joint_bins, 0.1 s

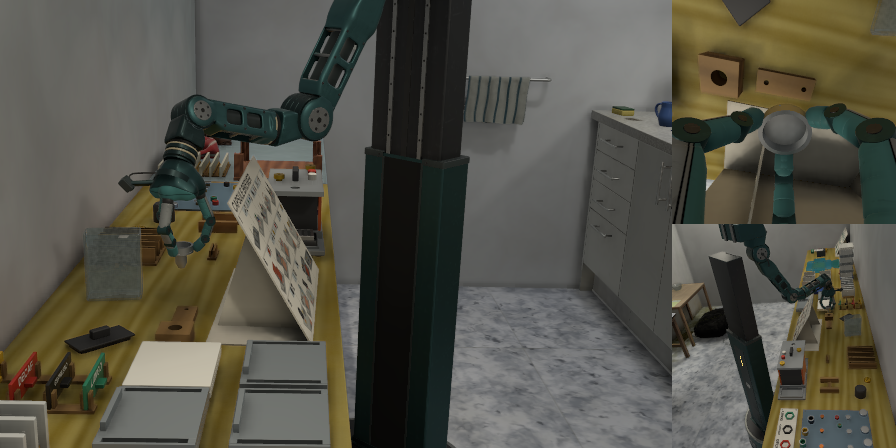R joints 10 22 80 23 -70 145, 558 -37 157, -2 2 -100, -91 -41 1, 42, tips 0 -29 152, 27 15 152, -25 14 152. Torso joints 836. Base. Camera 1470 1143 620, -72 -63 -27, -66 75 3

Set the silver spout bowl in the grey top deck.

136 120 147 127 119 132 47 128 128 128 128 128 128 128 128 128 128 128 128 128
